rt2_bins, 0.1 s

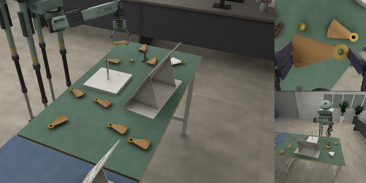R 653 187 130, 24 -22 -95, -74 -67 -3, 104. Base. Camera 1643 -1233 947, -42 70 -58, 85 52 1

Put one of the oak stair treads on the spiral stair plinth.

0 135 107 137 129 128 141 58 128 128 128
